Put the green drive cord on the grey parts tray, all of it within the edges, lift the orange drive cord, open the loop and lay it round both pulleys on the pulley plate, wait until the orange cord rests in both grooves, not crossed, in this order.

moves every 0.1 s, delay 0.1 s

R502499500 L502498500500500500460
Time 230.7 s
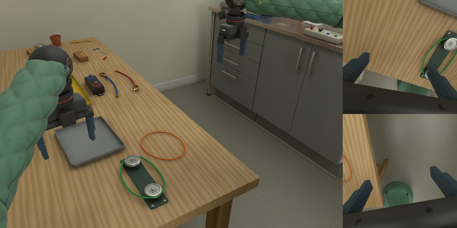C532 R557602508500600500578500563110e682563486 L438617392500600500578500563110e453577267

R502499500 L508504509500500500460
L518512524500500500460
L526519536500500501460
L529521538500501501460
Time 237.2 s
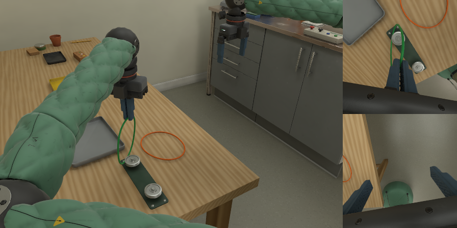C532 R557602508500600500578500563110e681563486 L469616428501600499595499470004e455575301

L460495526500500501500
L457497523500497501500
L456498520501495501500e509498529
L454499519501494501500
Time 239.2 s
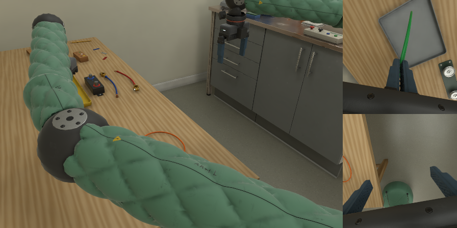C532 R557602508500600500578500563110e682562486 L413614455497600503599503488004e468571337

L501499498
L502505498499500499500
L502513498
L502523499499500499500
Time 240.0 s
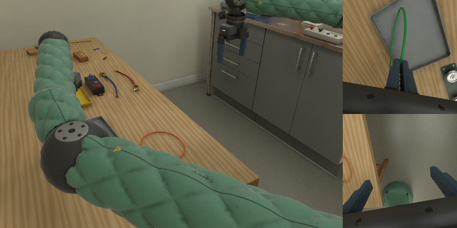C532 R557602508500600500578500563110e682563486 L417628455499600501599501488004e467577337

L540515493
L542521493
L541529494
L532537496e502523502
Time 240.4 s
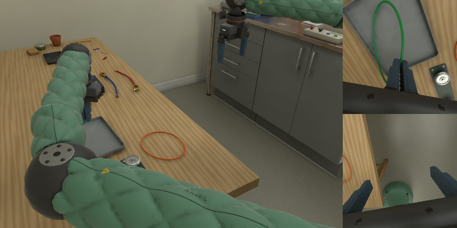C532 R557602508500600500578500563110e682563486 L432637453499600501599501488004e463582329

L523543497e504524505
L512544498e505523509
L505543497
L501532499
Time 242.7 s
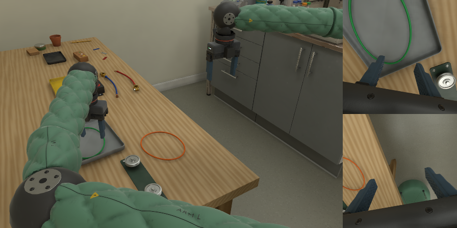C532 R545616491500600500591500541081e672568486 L434646444499600500599501488065e460587318

R472531461500517500460 L467481460e494497478
R472531460500517500500 L466480459500500500517e494496478
R473531460500517501500 L467480460e495496482
R473532461500517501500 L468480461499500500510e497496483
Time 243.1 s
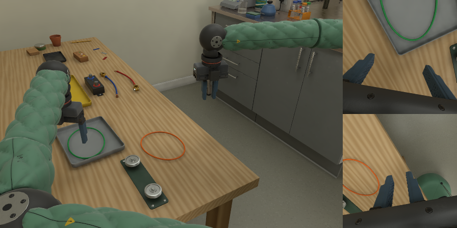C532 R533629475500600500598500518025e660572485 L420639428500600501599500488100e456583304

R473529462500517501500 L468479462e498495484
R474531462500516500500 L468480462e498494485
R474531462499516500500 L469482462
R475528465500515501500 L472482465
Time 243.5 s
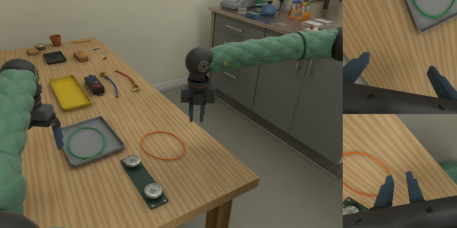C532 R522643459500600500600500494025e646579482 L406631411500600500599500488110e454580293

R481521473500512501500 L479485474
R488513481500508500500 L487489483
R495506491 L495494492500500501500
R500501497500501501500
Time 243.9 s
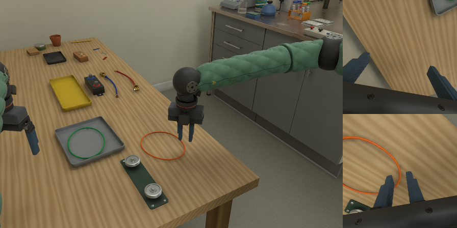C532 R513653447501600500597500476025e636585479 L396626400500600500599500488110e453579286

L502498499
hold
L501498499
hold
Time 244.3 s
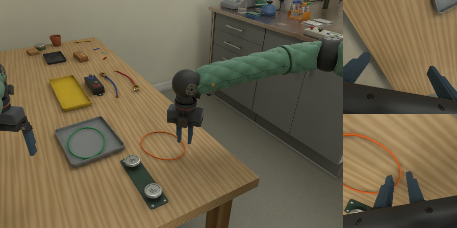C532 R513653447500600500597500476025e635585479 L396626399500600500599500488110e453579285

R502498500
R503497500 L502498501
hold
hold
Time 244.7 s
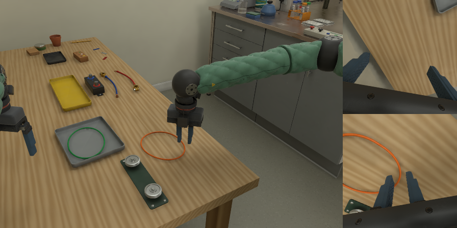C532 R513653447500600500597500476025e636585479 L395626399500600500599500488110e453579285

L502498500
hold
R501501500
R501509501
R501517501
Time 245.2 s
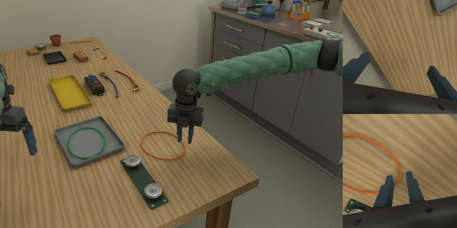C532 R513653447500600500597500476025e636585479 L396626400500600500599500488110e453579285

R501523500
R501522500e491512496
R501518500e491510496
R501511500e494510497
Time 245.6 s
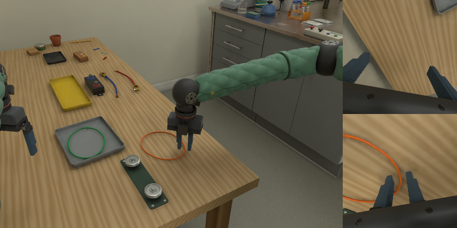C532 R513662447500600500597500476025e635589478 L396626400500600500599500488110e453579285

R501505499
hold
R501500500500500500476
hold
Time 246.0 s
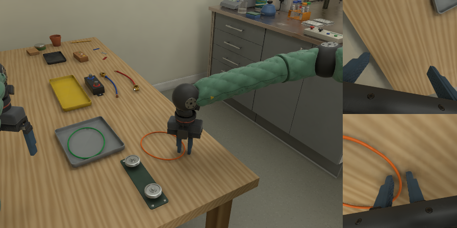C532 R513665447500600500597500476025e635590478 L396626400500600500599500488110e453579285

hold
hold
hold
hold
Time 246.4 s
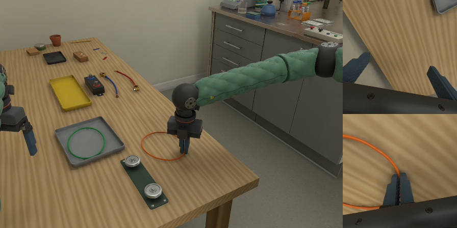C532 R513665447500600500597500476004e635590478 L396626400500600500599500488110e453579285

R501496500
R500492500
R499484500
R498478500
R495472501
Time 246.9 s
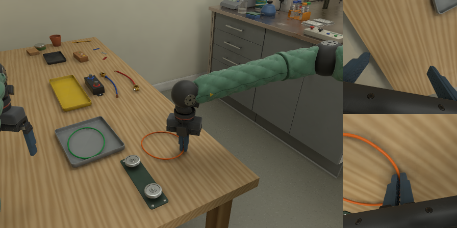C532 R512661447500600500597500476004e634589478 L396626400500600500599500488110e453579285

R492467502500501500500
R487461503
R483457505500502500500
R477455506500503500500
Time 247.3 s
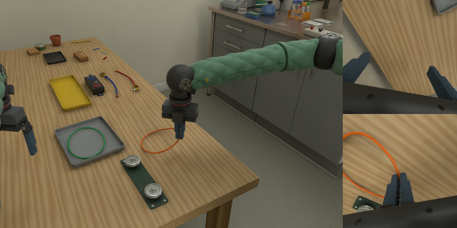C532 R507648448500600500597500475004e632583477 L396626400500600500599500488110e453579285

R473455507500504500500
R468457507500505500500
R467460509500506501500
R464462508501508501500
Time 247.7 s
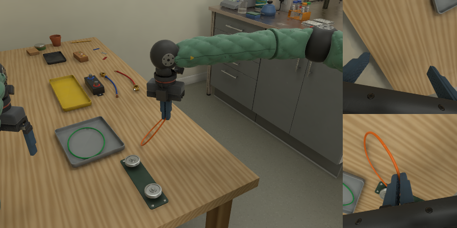C532 R495630451501600499595499468004e622575473 L396626400500600500599500488110e453579285

R463466506501509501500
R463470500500511500500
R465474495500513500500
R465478489501515501500
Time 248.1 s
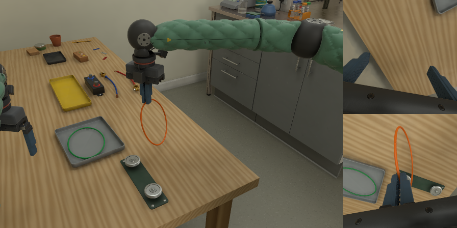C532 R479617453501600499589499455004e608568465 L396626400500600500599500488110e453579285

R466483484501515501500
R470490480501515501500
R473495477500515500500
R479500478500514500500
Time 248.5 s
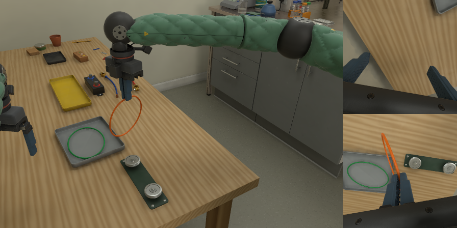C532 R465612446500600500578500437004e594564453 L396626400500600500599500488110e453579285

R482503479500512501500
R487504484500508501500
R491504488500506500500
R496503493500504500500
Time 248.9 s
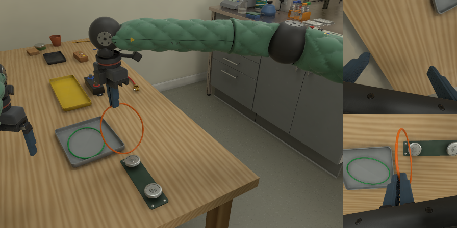C532 R458613438500600500567500426004e586565446 L396626400500600500599500488110e453579285

R499502495
R501500498500501501500
R501499499
hold
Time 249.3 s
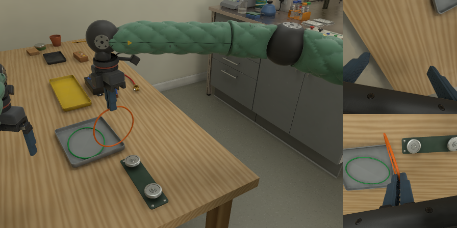C532 R457615437500600500565500424004e585566444 L396626400500600500599500488110e453579285

hold
hold
hold
hold
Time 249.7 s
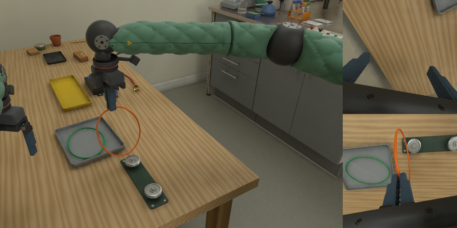C532 R456615437500600500565500424004e585566444 L396626399500600500599500488110e453579285

hold
hold
hold
hold
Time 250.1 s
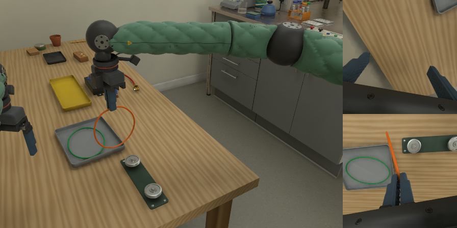C532 R456615437500600500565500424004e585566444 L396626400500600500599500488110e453579285

hold
hold
hold
hold
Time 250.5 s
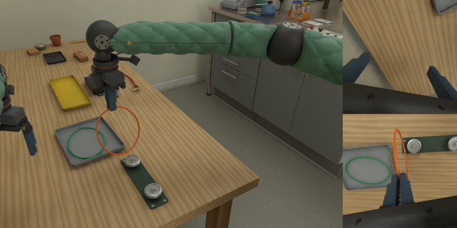C532 R456615437500600500565500424004e585566444 L396626400500600500599500488110e453579285

hold
hold
hold
R508501495
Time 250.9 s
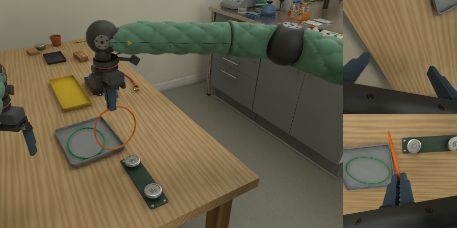C532 R456615437500600500565500424004e585566444 L396626400500600500599500488110e453579285

R514503490
R518503485
R519501482 L502497500
R519501479
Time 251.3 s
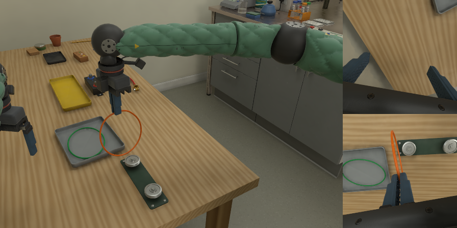C532 R462616432499600500565500424004e588566448 L396626400500600500599500488110e453579285

R519501480
R518504480
R518506481
R518509481e501505502
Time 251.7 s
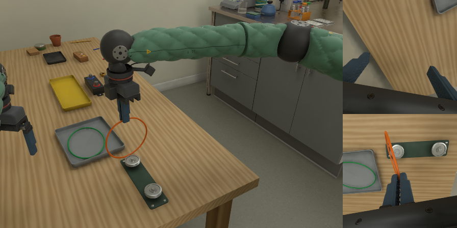C532 R469618424499600500565500424004e593566452 L396626400500600500599500488110e453579285

R519510479e500508502
R521512476e502509503
R524516473e503513504
R527521470e502517504
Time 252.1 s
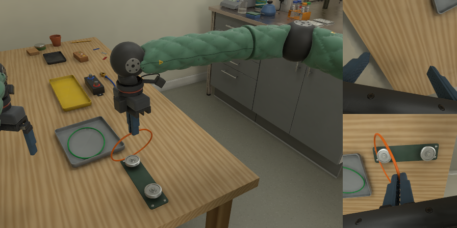C532 R476623415499600500565500424004e597567456 L396626400500600500599500488110e453578285

R528526467
R528531467
R526535466
R522536467
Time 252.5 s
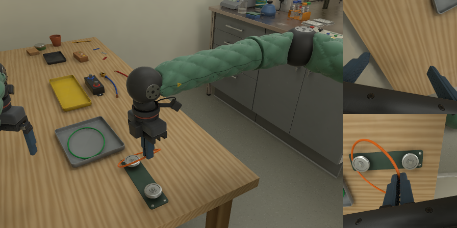C532 R487635402499600500565500424004e600573459 L396626400500600500599500488110e453578285

R518535469
R515534473
R512532478
R507527487
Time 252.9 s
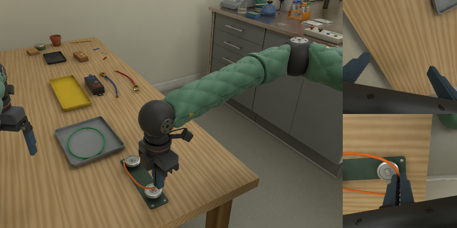C532 R494650390500600500565500424004e600581459 L396626400500600500599500488110e453578285

R505523495
R506514503
R510506507500499500500
R512501512500495500500
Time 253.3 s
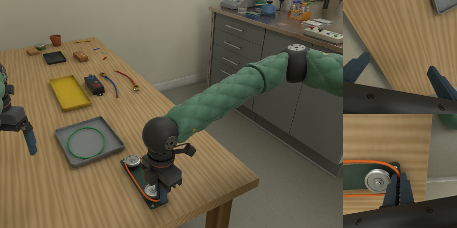C532 R496659389500600500565500424004e600586459 L396626400500600500599500488110e453578286

R511499514500490500500
R509499515500485500500
R506499512500482499500
R503499511500482499500
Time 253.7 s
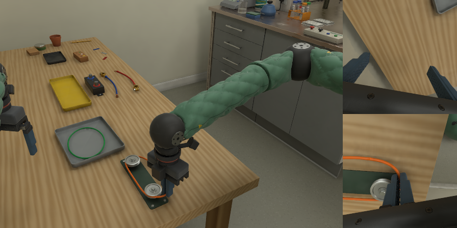C532 R499660395499600500576500436004e605586463 L396626400500600500599500488110e453578285

R501499511500481500500
R501499511500481500500 L502498499
R500499510500481500500
R499499509500481500500
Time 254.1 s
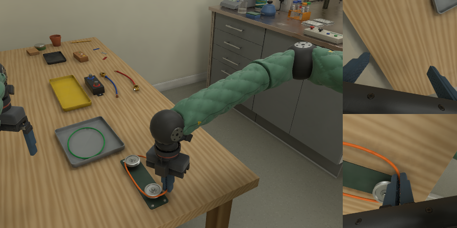C532 R499660399500600500591500458004e607586464 L396626399500600500599500488110e453578285

R499499509500481500500
R499499509500481500500 L501498500
R499499508500481501500
R499499507500481501500
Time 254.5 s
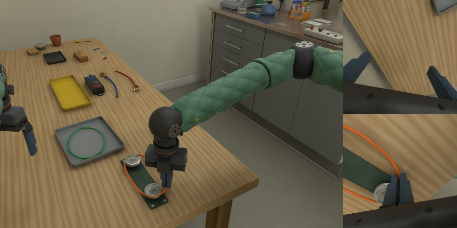C532 R498660403500600499599500485004e608586464 L396626400500600500599500488110e453578285

R499499507501483500500
R500499504501490500500
hold
hold
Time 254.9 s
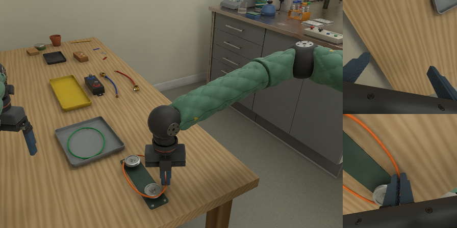C532 R498660405500600500600500504004e608585465 L396626400500600500599500488110e453578285

R501498500500500500500
hold
hold
R501499500500500500510
hold
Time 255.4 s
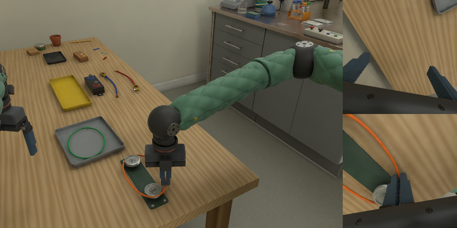C532 R498660405500600500600500504004e608585465 L396626400500600500599500488110e453578285

hold
hold
R502496499
R502489499
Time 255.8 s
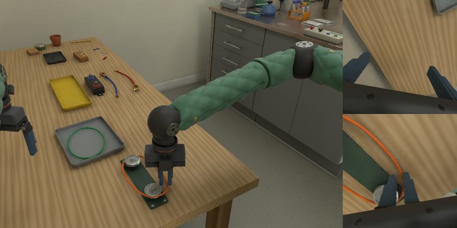C532 R497661405500600500600500504014e608585465 L396626400500600500599500488110e453578285

R501480500500500500527
R501464500
R501451500500500500540e498477499 Le500504512
R501444500500500501540e498472498
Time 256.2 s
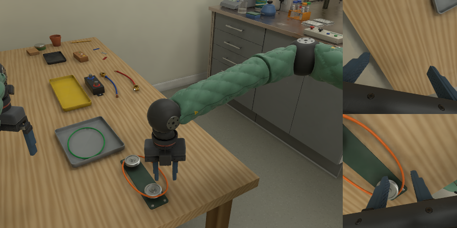C532 R498653405500600500600500504041e608581465 L396626400500600500599500488110e453578285

R502446500500500500540e498485498 Le501502512
R502459500500500500529e497485497
R501470500
R501485500
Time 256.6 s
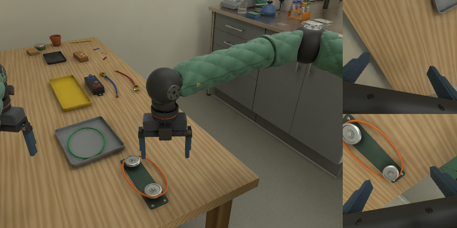C532 R498633405500600500600500504110e609571465 L396626399500600500599500488110e453578285

hold
R501498500
hold
hold
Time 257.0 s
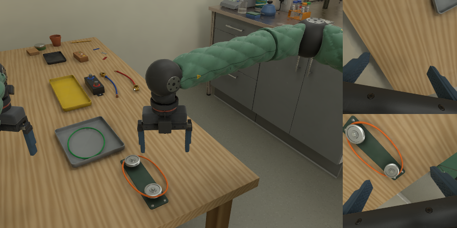C532 R497629405500600500600500504110e609568465 L396626400500600500599500488110e453578285

hold
hold
R501499499
hold
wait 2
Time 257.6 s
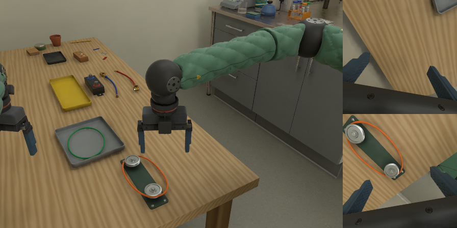C532 R497629405500600500600500504110e609568465 L396626400500600500599500488110e453578285

hold
hold
hold
hold
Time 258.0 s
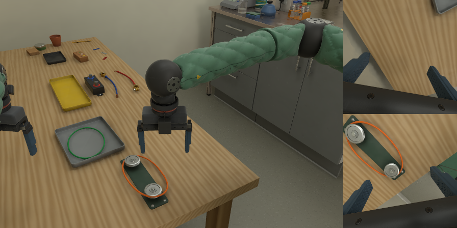C532 R497629405500600500600500504110e609568465 L396626400500600500599500488110e453578285

hold
hold
hold
hold
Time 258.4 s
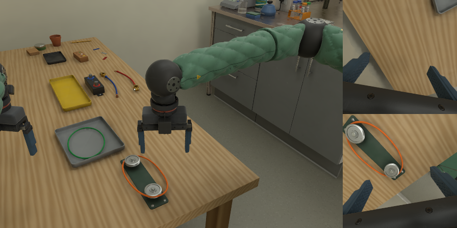C532 R497629405500600500600500504110e609568465 L396626400500600500599500488110e453578285

hold
hold
hold
hold
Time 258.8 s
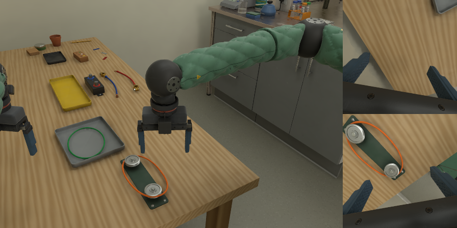C532 R497629405500600500600500504110e609568465 L396626400500600500599500488110e453578285

hold
hold
hold
hold
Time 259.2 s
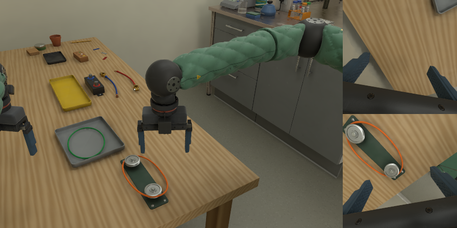C532 R497629405500600500600500504110e609568465 L396626400500600500599500488110e453578285

hold
hold
hold
hold
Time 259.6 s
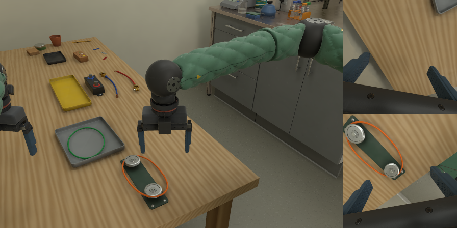C532 R497629405500600500600500504110e609568465 L396626400500600500599500488110e453578285

hold
hold
hold
hold
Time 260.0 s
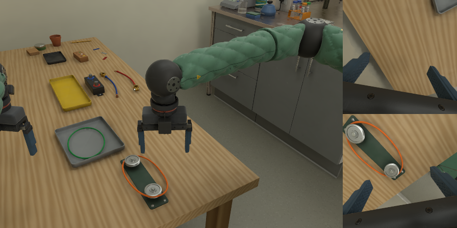C532 R497629405500600500600500504110e609568465 L396626400500600500599500488110e453578285

done
